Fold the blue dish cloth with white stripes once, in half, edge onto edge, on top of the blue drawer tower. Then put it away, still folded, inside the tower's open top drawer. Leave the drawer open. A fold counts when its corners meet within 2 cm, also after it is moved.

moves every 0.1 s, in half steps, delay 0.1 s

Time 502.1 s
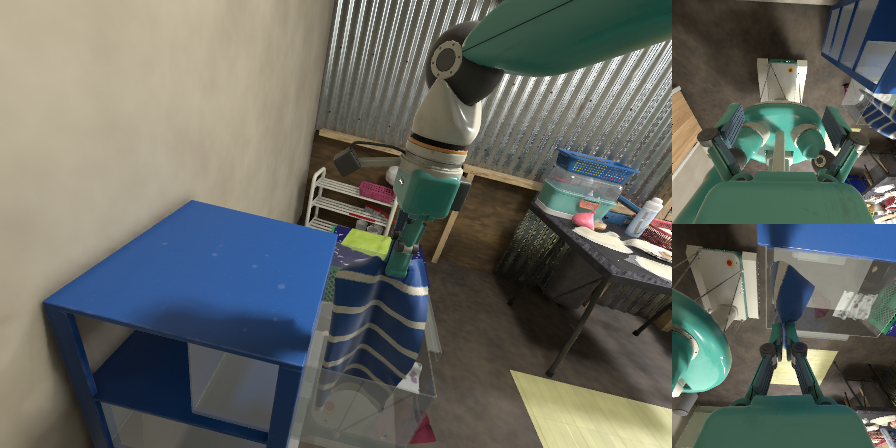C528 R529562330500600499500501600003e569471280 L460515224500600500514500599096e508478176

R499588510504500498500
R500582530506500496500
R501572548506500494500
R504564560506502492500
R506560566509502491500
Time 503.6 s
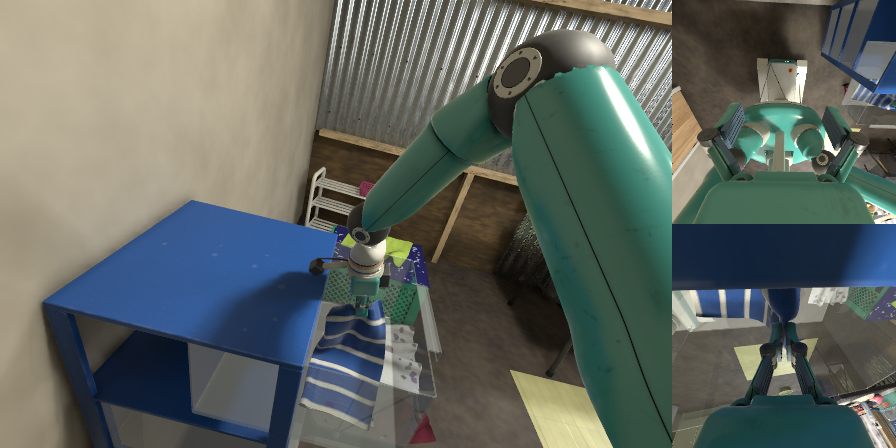C528 R535618372520595522503476597003e545503325 L459515224500600500514500599096e508478176

R514560565529502492500
R514554567526502494500
R514548567522502493500
R514534567514500495500
R512524563
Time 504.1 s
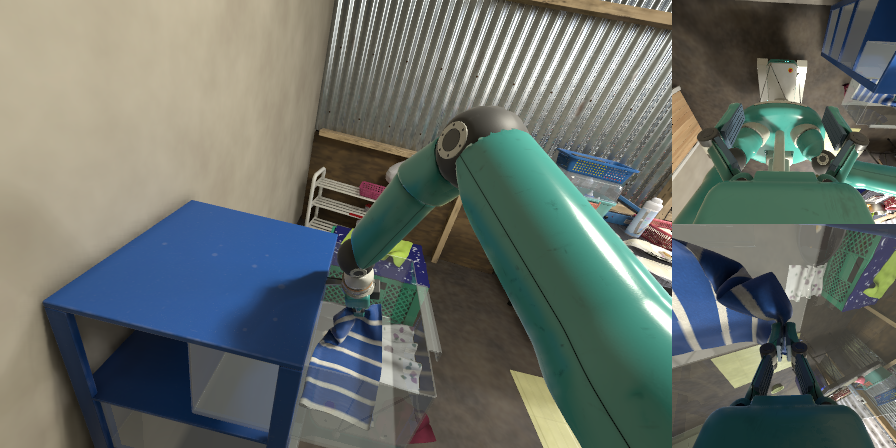C528 R539633389526588539502459591003e542520334 L459515224500600500514500599096e508478176

R501524544504500504500
R487530523503500510500
R477532511503500514500
R476532507503500516500
R476534503503500516500
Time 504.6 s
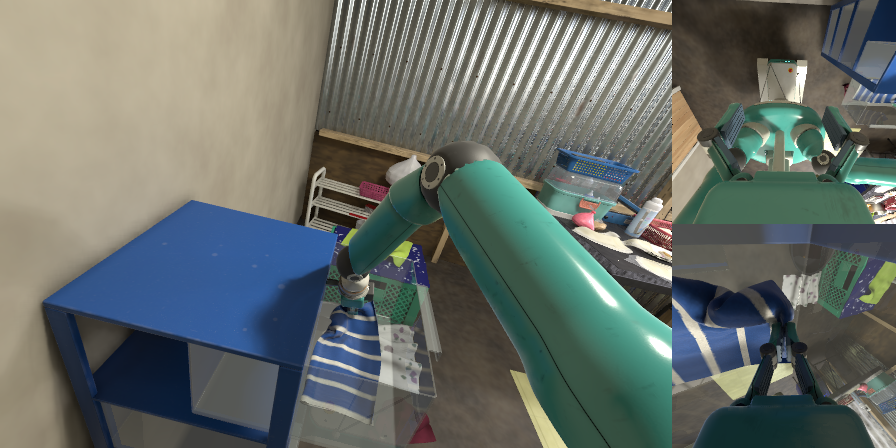C528 R535641395518589541506457590003e542528337 L459515224500600500514500599096e508478176

R478530501503500514512
R486516503501500510500
R496500508502500504523
R502494508
R502494504
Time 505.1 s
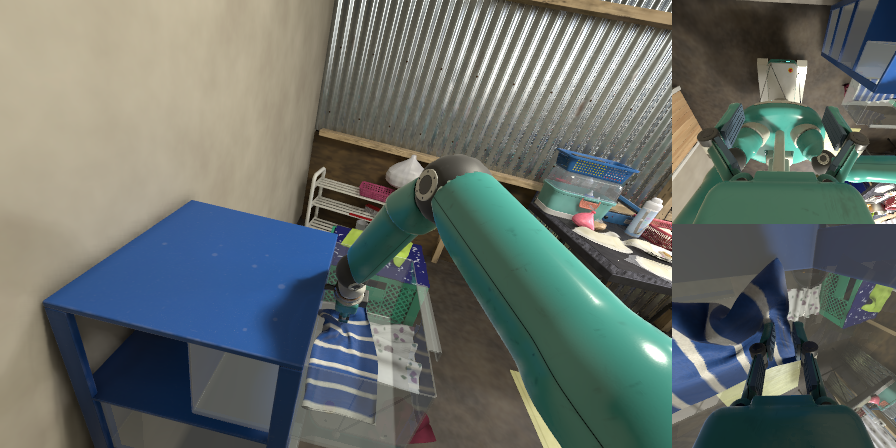C528 R532645397512590543509456589028e542531338 L460515224500600500514500599096e508478176

R500490500
R498484496
R498486494
hold
hold
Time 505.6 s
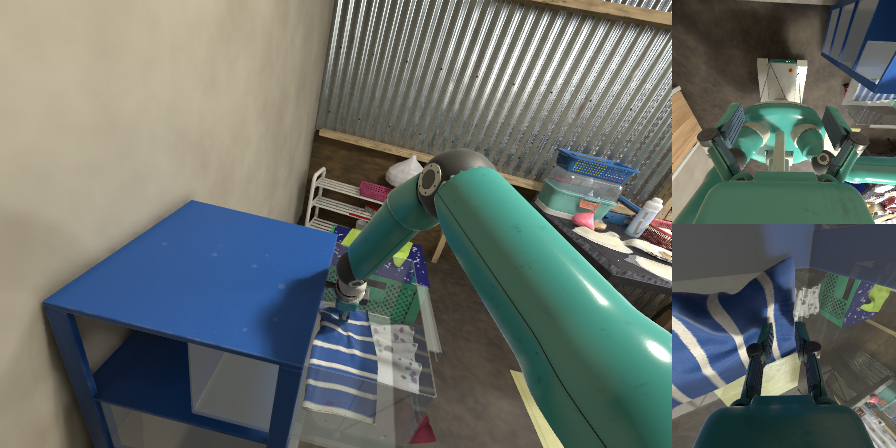C528 R532643396512590543509456589028e542529338 L459515224500600500514500599096e508478176

hold
hold
R502492500
R500468494
R501438486
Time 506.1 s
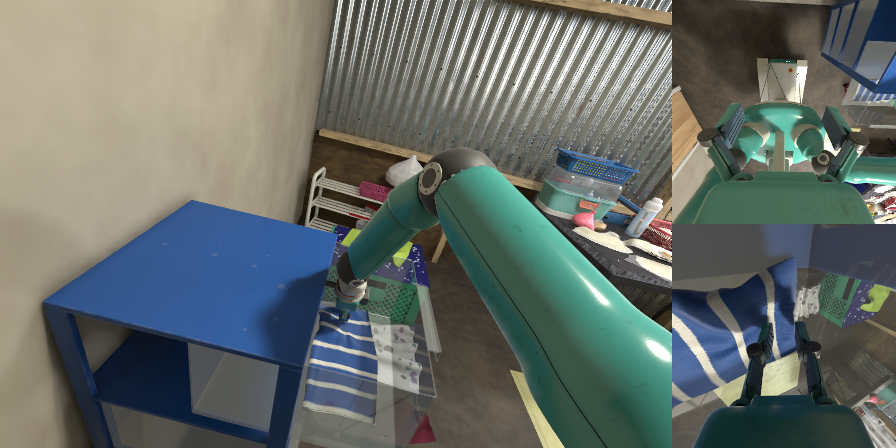C528 R532641396512590543509456589028e543527337 L459515224500600500514500599096e508478176

R501414476
R502406468498500500500
R504408462490502497500
R505414458480504495500
R505416452474504494500
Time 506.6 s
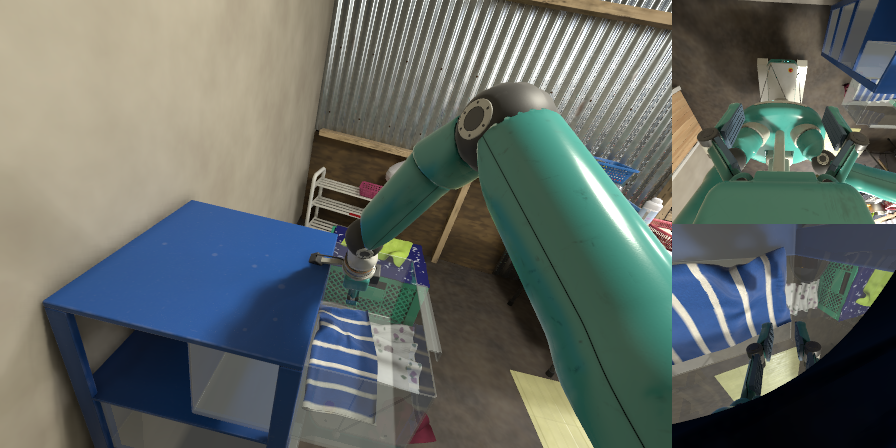C528 R533618388514592537510461592028e546507328 L459515224500600500514500599096e508478176

R505414444470504494500
R506412440468504494500
R504412438468504494500
R504412440468504492500
R504414442468504492500
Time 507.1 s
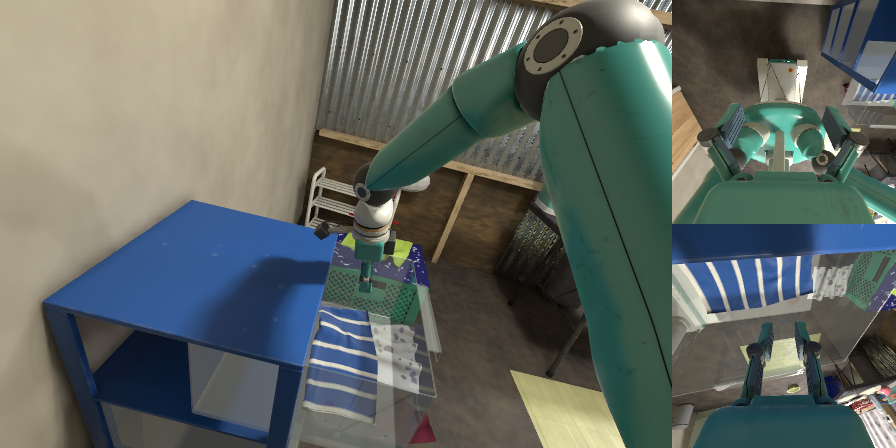C528 R534595372521597512512485598028e549492317 L459515224500600500514500599096e508478176

R505428450472504494500
R504446464480504497500
R503468480488502497500
R500486492
hold
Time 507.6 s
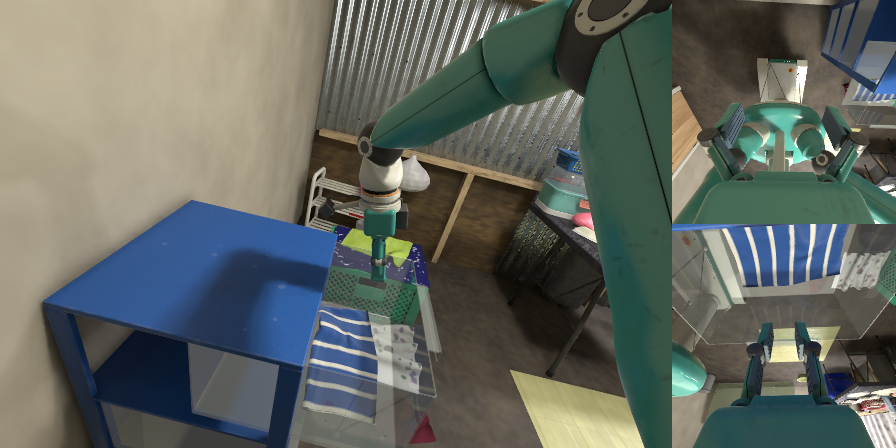C528 R535583364524597497513500599028e550488313 L459515224500600500514500599096e508478176

hold
R502478500500500500540
R502458500500500500540
R500446500500500500540
R500446500500500500540
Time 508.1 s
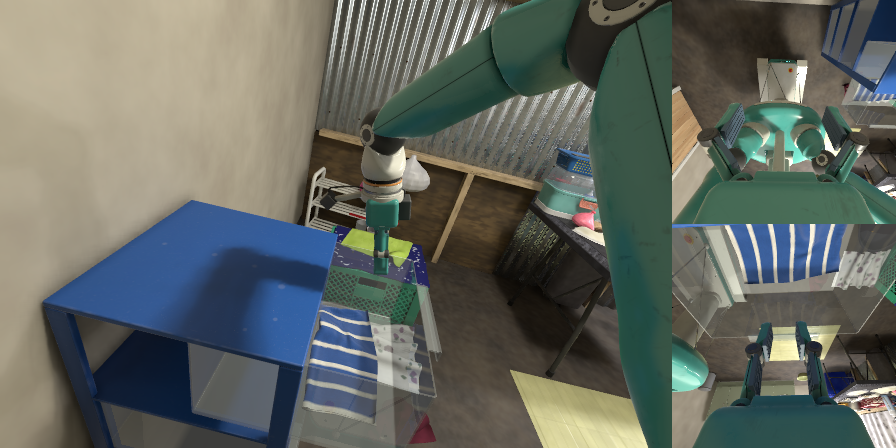C528 R535576364524597497513500599040e551486310 L460515224500600500514500599096e508478176

R500450500500500500540
R502460500500500500540
R502476500500500500530
hold
R500498500
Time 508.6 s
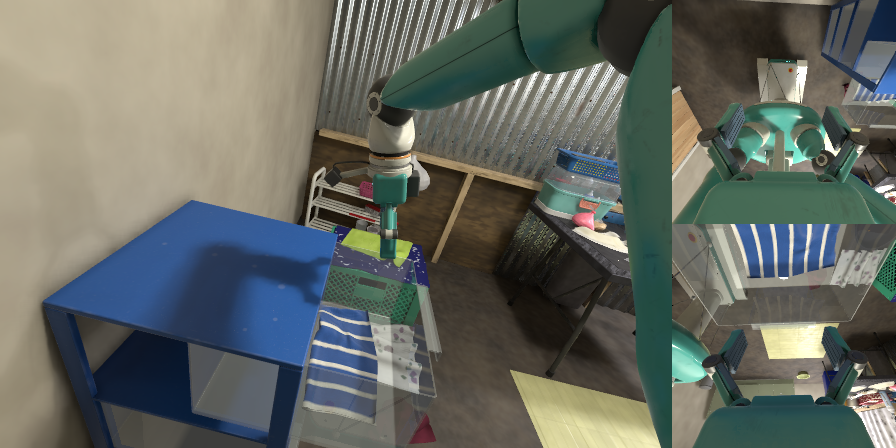C528 R535568364524597497513500599096e552484307 L460515224500600500514500599096e508478176

hold
hold
hold
hold
hold
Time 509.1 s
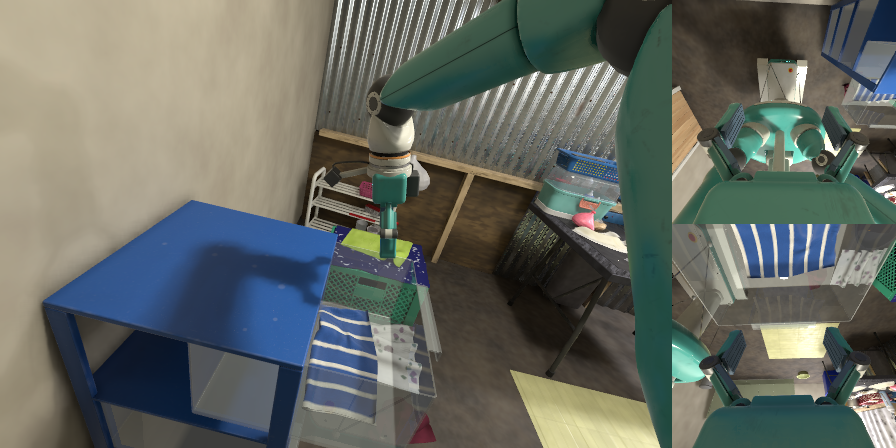C528 R535568364524597497513500599096e552484308 L459515224500600500514500599096e508478176

hold
hold
hold
hold
hold
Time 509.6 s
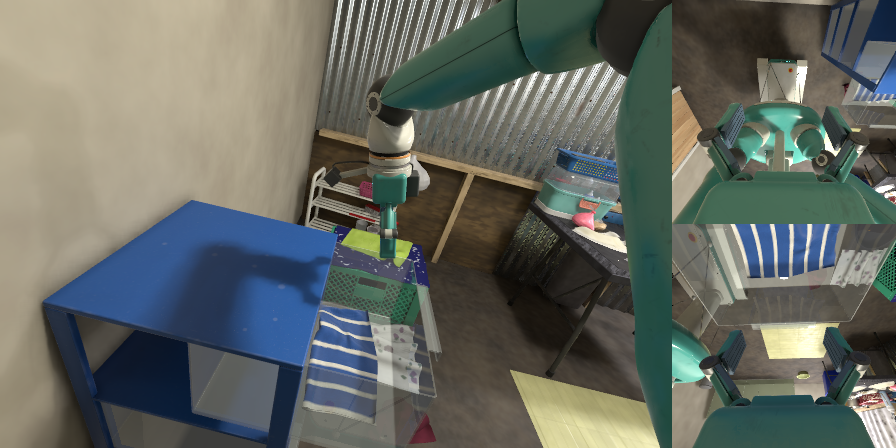C528 R535568364524597497513500599096e552484308 L459515224500600500514500599096e508478176

done
